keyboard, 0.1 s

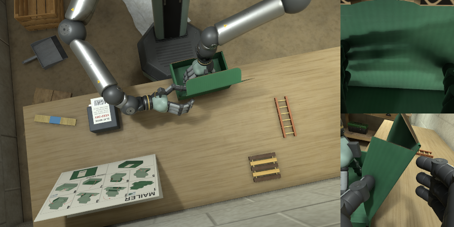R 71 983 263, 97 18 19, 23 -26 -94, 56, tips 0 -40 146, 23 33 147, 0 33 146, -23 33 147. L 144 1127 392, 0 98 -20, 98 4 18, 126, tips 0 73 146, 23 -69 149, 0 -74 147, -23 -74 147. Base. Camera 2009, 0 98 20, 100 0 0

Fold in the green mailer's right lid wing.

R> d3 r1 s1 k4 q1 l1 x3 thumb 0 2 -1 L> x12 index 0 -1 0
